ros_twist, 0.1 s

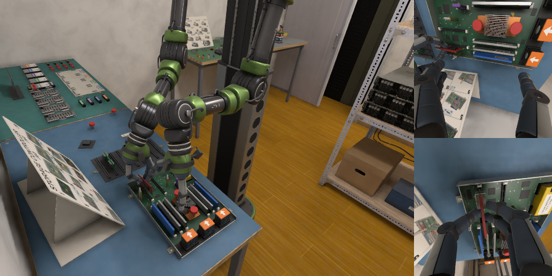R 533 92 62, -5 15 -99, -99 9 6, 2, tips 0 -10 145, 12 12 147, -12 7 146. L 546 255 154, 11 -27 -96, 14 96 -25, 126, tips 0 75 145, 12 -74 147, -12 -74 146. Base. Camera 872 681 702, -62 -55 -57, -70 71 7

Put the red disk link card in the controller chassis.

right_twist: {linear: {x: 0.004, y: -0.002, z: -0.017}, angular: {x: -0.09, y: 0.03, z: -0.09}}
right_gripper: {position: 0.000}
right_thumb: {thumb_x: 0.000, thumb_y: 0.000, thumb_z: 0.000}
right_index: {index_x: 0.000, index_y: 0.000, index_z: 0.000}
right_middle: {middle_x: 0.000, middle_y: 0.000, middle_z: 0.000}
left_twist: {linear: {x: 0.000, y: 0.000, z: 0.000}, angular: {x: 0.00, y: 0.00, z: 0.00}}
left_gripper: {position: 0.126}
left_thumb: {thumb_x: 0.000, thumb_y: 0.000, thumb_z: 0.000}
left_index: {index_x: 0.000, index_y: 0.000, index_z: 0.000}
left_middle: {middle_x: 0.000, middle_y: 0.000, middle_z: 0.000}
cmd_vel: {linear: {x: 0.000, y: 0.000}, angular: {z: 0.00}}
